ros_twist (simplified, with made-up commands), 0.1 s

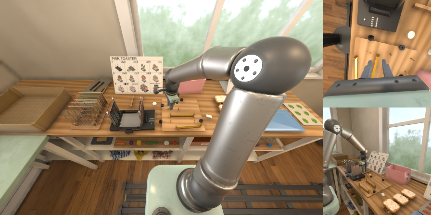R 459 94 954, 0 1 -100, 95 30 0, 28. Base. Camera 9 150 1481, 64 0 -77, 0 -100 0

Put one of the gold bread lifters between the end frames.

twist: {linear: {x: 0.020, y: -0.192, z: -0.098}, angular: {x: 0.02, y: -0.01, z: -0.69}}
gripper: {position: 0.028}
cmd_vel: {linear: {x: 0.000, y: 0.000}, angular: {z: 0.00}}
